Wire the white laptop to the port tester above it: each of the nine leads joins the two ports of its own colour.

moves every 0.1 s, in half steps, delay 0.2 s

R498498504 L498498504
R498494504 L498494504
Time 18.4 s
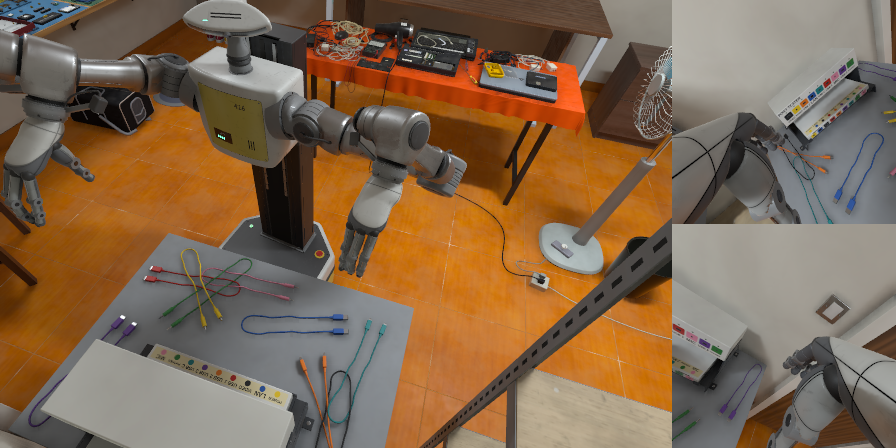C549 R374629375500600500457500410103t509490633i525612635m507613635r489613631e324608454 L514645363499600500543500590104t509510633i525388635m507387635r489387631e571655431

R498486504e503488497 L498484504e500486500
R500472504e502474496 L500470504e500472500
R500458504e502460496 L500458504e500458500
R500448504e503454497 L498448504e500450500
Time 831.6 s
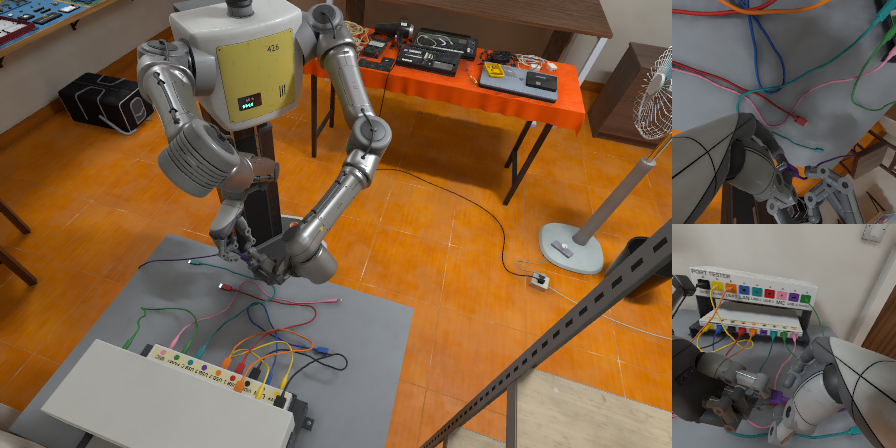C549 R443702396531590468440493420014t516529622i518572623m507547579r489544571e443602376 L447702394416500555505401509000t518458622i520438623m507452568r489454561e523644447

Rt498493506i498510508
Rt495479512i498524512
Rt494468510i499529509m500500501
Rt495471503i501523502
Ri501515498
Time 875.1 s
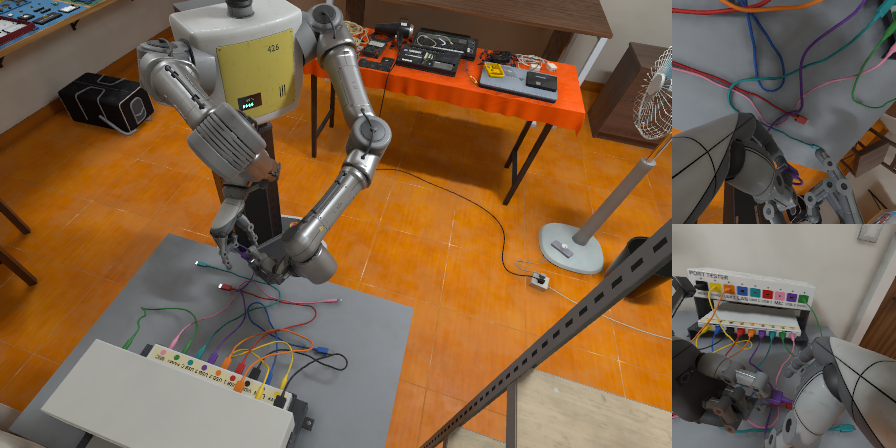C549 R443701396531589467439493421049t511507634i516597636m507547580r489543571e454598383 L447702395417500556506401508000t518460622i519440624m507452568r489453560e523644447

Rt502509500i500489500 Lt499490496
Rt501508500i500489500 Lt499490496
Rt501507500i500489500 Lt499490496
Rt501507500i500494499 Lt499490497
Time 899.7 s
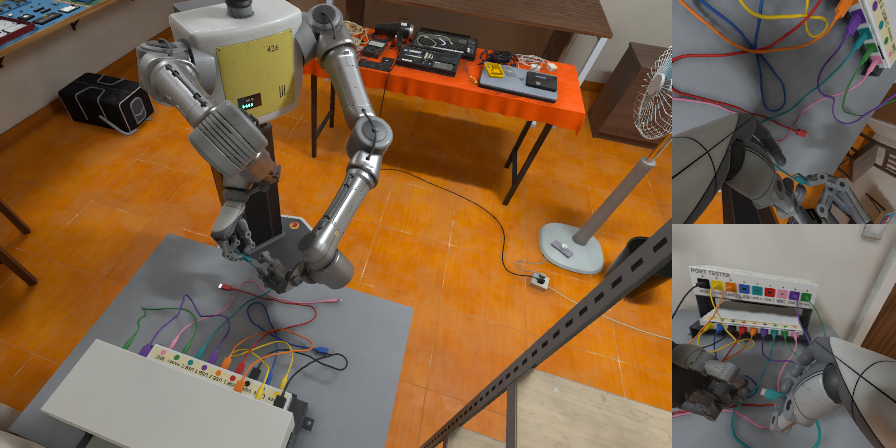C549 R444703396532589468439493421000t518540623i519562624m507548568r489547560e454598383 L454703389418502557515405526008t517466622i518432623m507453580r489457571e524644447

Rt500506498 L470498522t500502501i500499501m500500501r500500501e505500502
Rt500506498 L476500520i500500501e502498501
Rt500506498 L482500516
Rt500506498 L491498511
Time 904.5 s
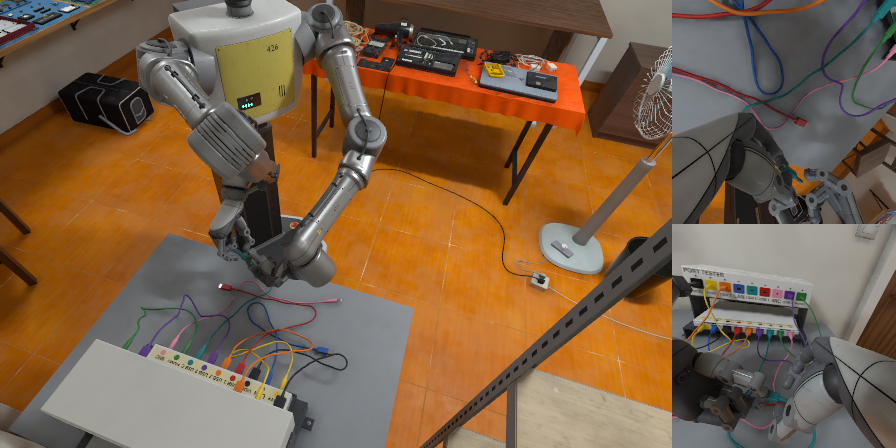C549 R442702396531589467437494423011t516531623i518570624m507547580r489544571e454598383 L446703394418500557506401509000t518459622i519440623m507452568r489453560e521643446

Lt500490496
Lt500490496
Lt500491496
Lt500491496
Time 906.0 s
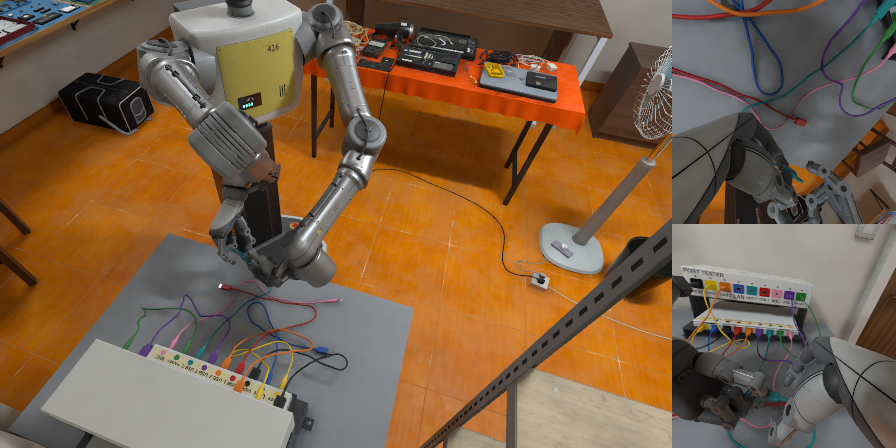C549 R442702396531589467437493423028t514521631i516585634m507547580r489544571e454598383 L446703394418500557506401509000t518459622i519440623m507452568r489453560e520643446

Lt500490496
Rt500497499 Lt500490496
Lt500490496
Rt500499500 Lt500490496
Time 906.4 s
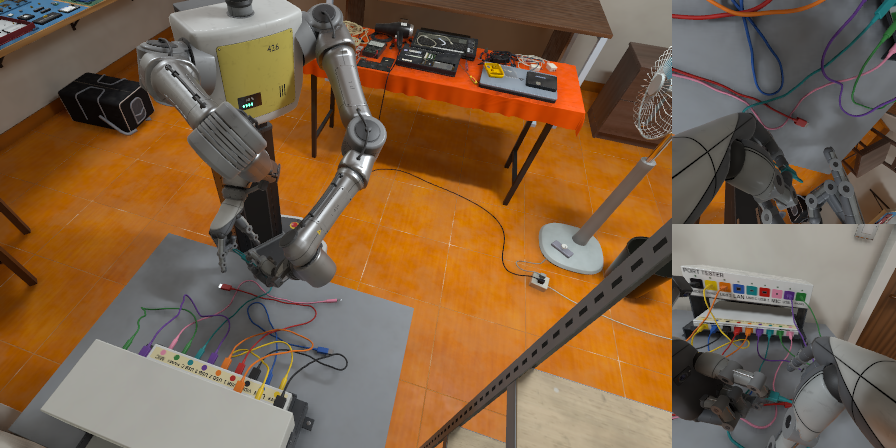C549 R442702396531589467437493423072t509491633i517612634m507547580r489544571e454598383 L446703394418500557506401509000t518459621i519440623m507452568r489453560e520643446

Lt499490496
Lt499490496
Lt499490496
Lt499490496
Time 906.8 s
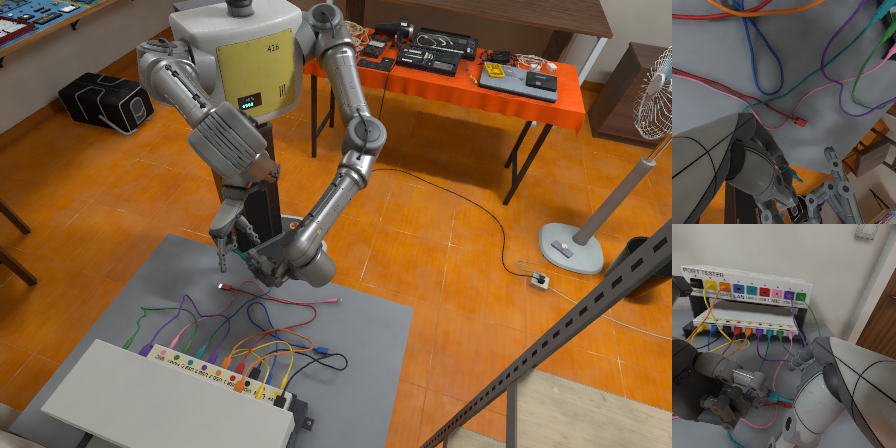C549 R442702396531589467437493423074t509490633i517612634m507547580r489544571e454598383 L446703394418500557506401509000t518459621i519440623m507452568r489453560e520643446

Rt501504501i500493502 Lt499490496
Rt501508501i500490502 Lt499490496
Rt502510501i500488501 Lt499490496
R498500504t502510500i500489500 Lt499490496
Rt502510500i500491500 Lt499490496
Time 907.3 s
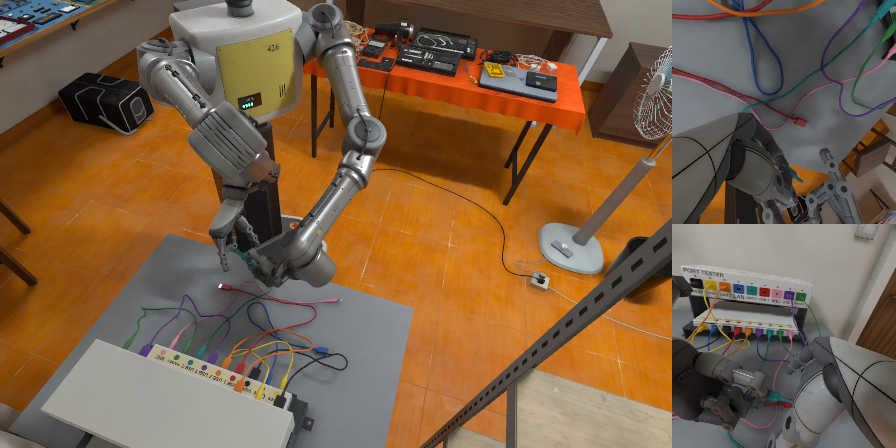C549 R442702396531589467437493423063t510496634i517604636m507547580r489544571e454598383 L446703394418500557506401509000t518459621i519440623m507452568r489453560e520643446

Rt502510500i500491500 Lt499490496
Rt502510500i500490500 Lt499490496
Rt502510500i500490500 Lt499490496
Rt502510500i500490500 Lt499490496
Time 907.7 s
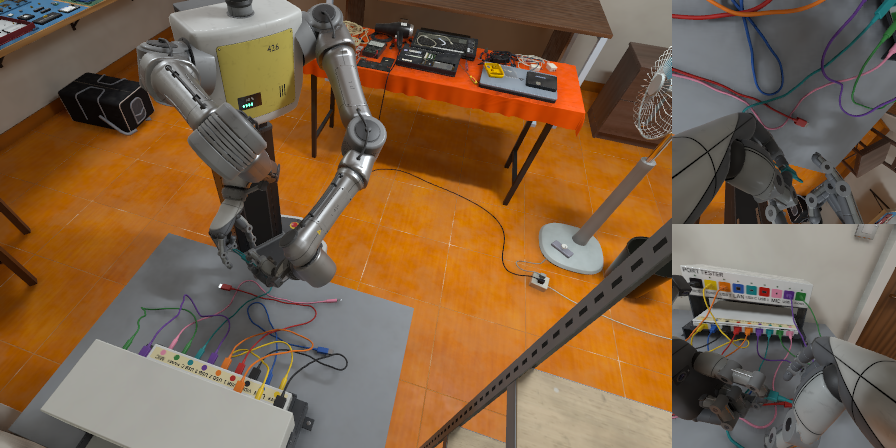C549 R442702396531589467437494423043t512509634i517590636m507547580r489544571e454598383 L446703394418500557506401509000t518459621i519440623m507452568r489453560e520643446

Rt502509500i500490499 Lt499490496
Rt501508500i499490499 Lt499490496
Rt501507500i499494500 Lt499490496
Rt502508500i500496500 Lt499490496
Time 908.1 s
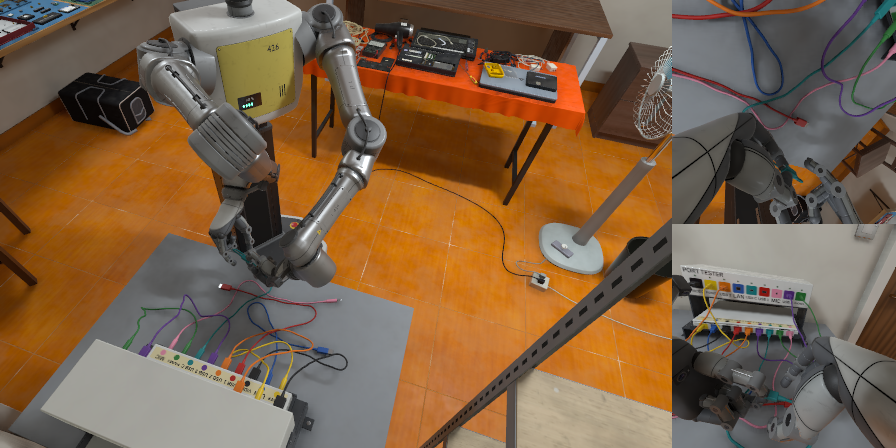C549 R442702396531589467437493423025t514521634i517577635m507547580r489544571e454598383 L446703394418500557506401509000t518459621i519440623m507452568r489453560e520643446

Rt500499500i501499500 Lt499490496
Rt500504499i501492499m500500499r500500499 Lt499490496
Rt500501500i500498500m499500500r500500501 Lt499490496
Rt500504500i499499500r500500501 Lt499490496
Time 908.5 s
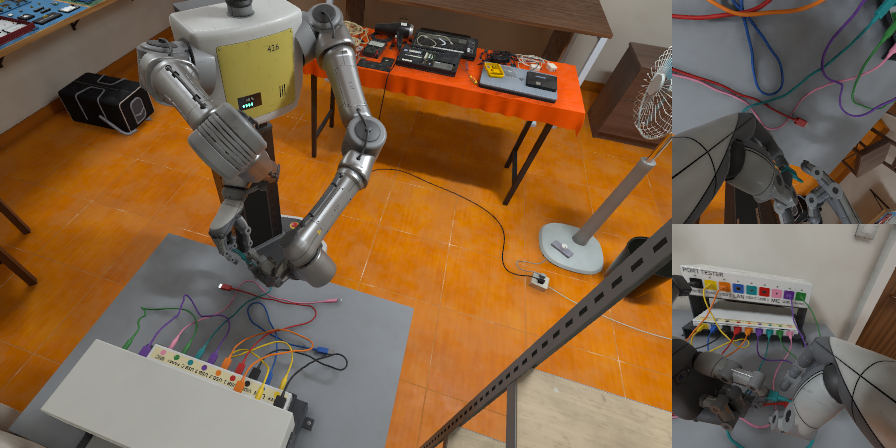C549 R442702396531589467437493423017t515526634i517572635m507547580r489544571e454598383 L446703394418500557506401509000t518459621i519440623m507452568r489453560e520643446

Rt500499500i499500500 Lt499490496
R501496503499498502500t500499500i500501500 Lt499490496
R499496502498496504500t500502500i500501500r500500499 Lt499490496
R498494504498494505500t501507499i501494499m500500499 Lt499490496
R498496504498494504500t501514497i502487497m501500496r500500497 Lt499490496
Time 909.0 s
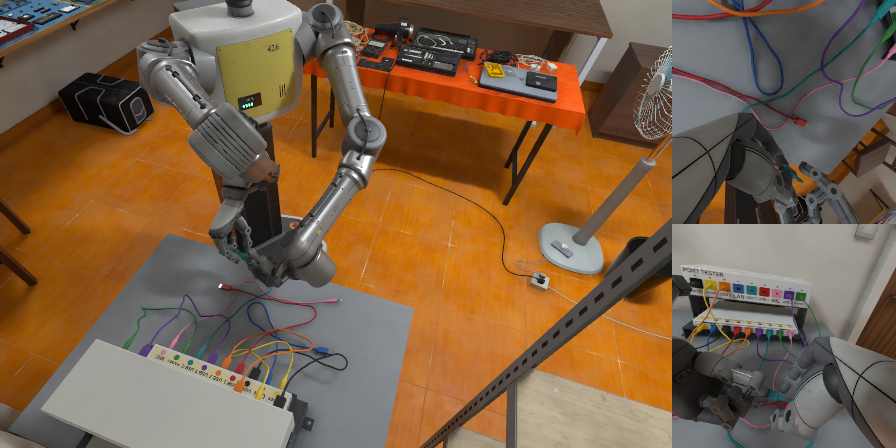C549 R442702396531589467437493422013t515528634i516569635m506547580r489544572e454598383 L446703394418500557506401509000t518459621i519440623m507452568r489453560e520643446

Rt500499500i500502500m501500500r500500499 Lt499490496
Rt499496501i498507501m500500502r500500501 Lt499490496
Rt499494502i498508502 Lt499490496
Rt500499501i500500501 L500498504t499490496
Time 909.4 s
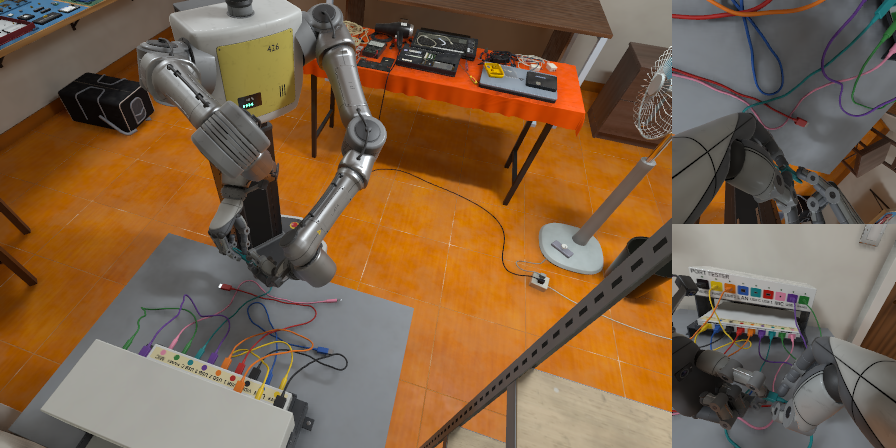C549 R442702396530590468440491420001t516537633i518563634m507547578r489544570e455598384 L447703394418500557506401509000t518459621i519440623m507452568r489453560e520643446

R501498503t501504500i501496500 Lt499490496
Rt501506500i500494500 Lt499490496
Ri500495500 Lt499490496
Rt500504500i500495500 Lt499490496
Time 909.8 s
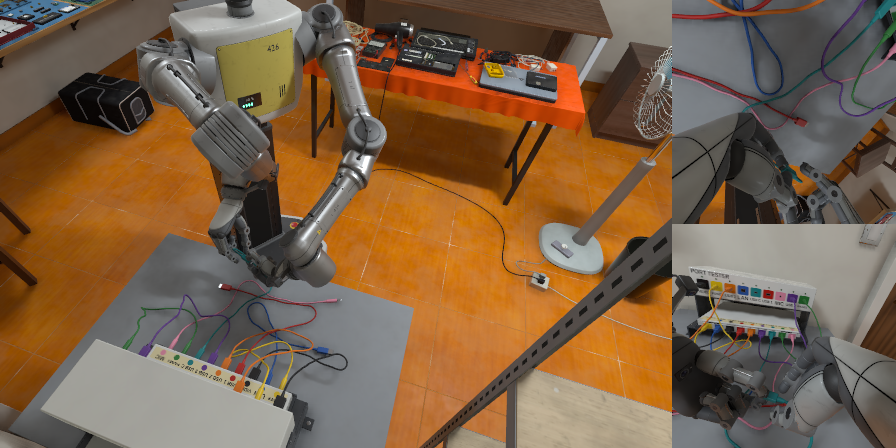C549 R442702396530590468440491420008t516533634i517568636m507547581r489544571e455598384 L446703394418500557506401509000t518459621i519440623m507452568r489453560e520643446

Rt501504500i501494500 Lt499490496
Rt501502500i501494500 Lt499490496
Rt500506498i501493497m500500499 Lt499490496
Rt501515494i502485493m500500497r500500497 Lt499490496
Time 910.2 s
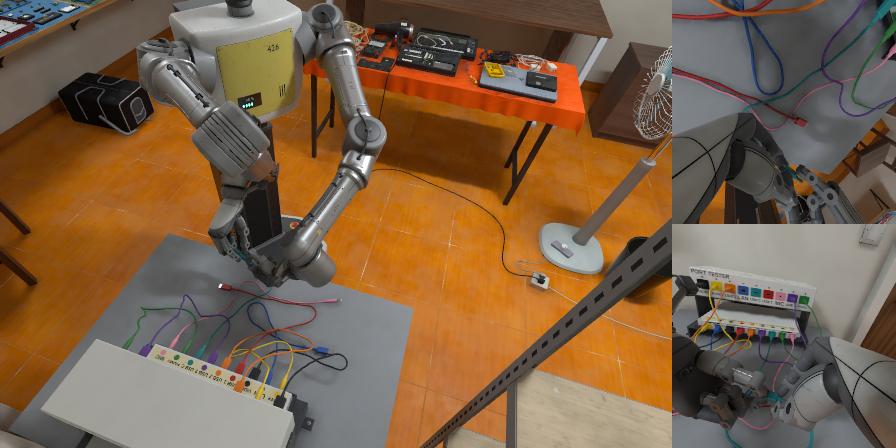C549 R442702396530590468440491420001t516538635i517562636m507547581r489544571e455598384 L446703394418500557506401509000t518459621i519440623m507452568r489453560e520643446

Rt502524490i504478489m500500496 Lt499490496
Rt503525490i505477489r500500497 Lt499490496
Rt502524489i504476488m500500497r500500497 Lt499490497
Rt502524489m500500497r500500497 Lt498490497
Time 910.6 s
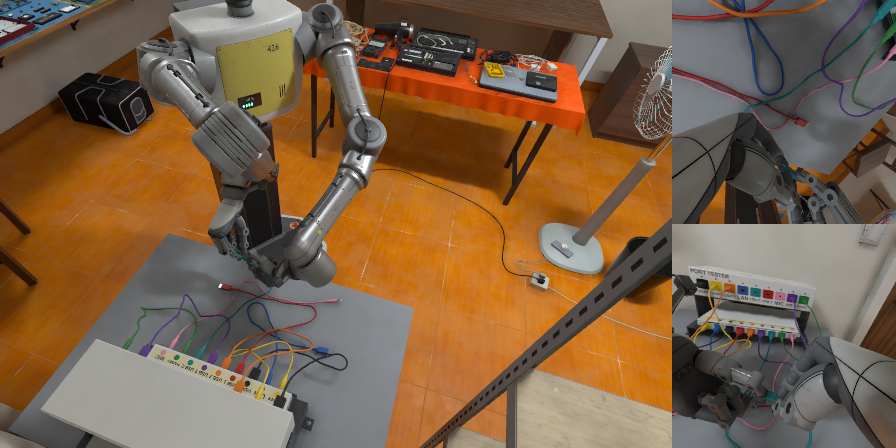C549 R442702396530590468440491420000t517541633i518558634m507547578r489544569e455598384 L447703394418500557506401509000t518459621i519440623m507452568r489453560e520643446

Rt503524489m500500497r500500497 Lt498490497
Rt502524490m500500497r500501497 Lt498490497
Rt502524490i504475488m500500497r500501497 Lt498490496
Rt502524490m500500497r500501497 Lt498490496
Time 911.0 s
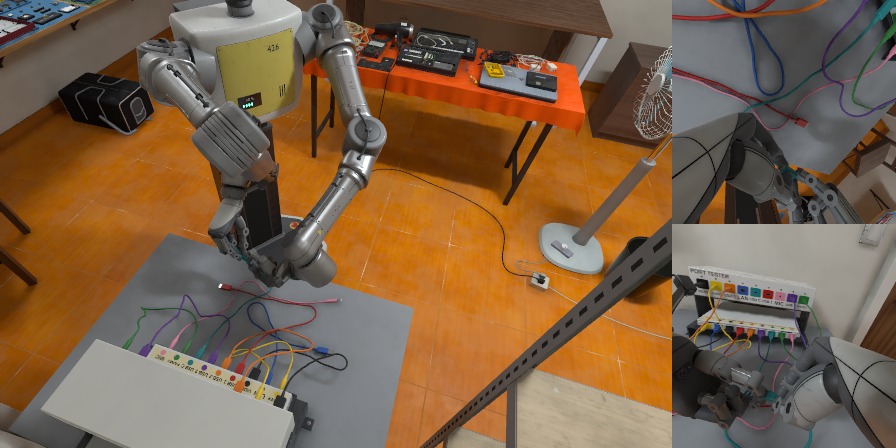C549 R442702397530590468440491420000t517542633i519558634m507547574r489544565e455598384 L447703394418500557506401509000t518459622i519440623m507452568r489453560e520643446

Rt502524490m500500497 Lt498490496
Rt503525489i505475488m500500497r500501498 Lt498490497
Rt503525489m500501498 Lt499494498i501506497
Rt503525489m500501498r500502499 Lt500499499i500502499
